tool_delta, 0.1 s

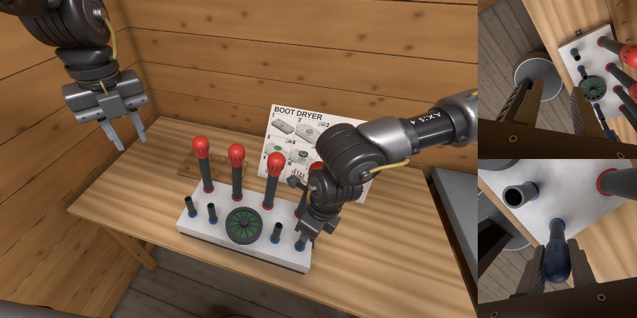R 180 527 235, 0 100 0, 66 0 75, 27. L -216 273 314, 1 100 0, 83 -1 56, 34. Base. Camera 696, 0 72 69, 100 0 0

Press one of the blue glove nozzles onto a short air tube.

R499501500500500500473 L501502500500500500500 B500500500
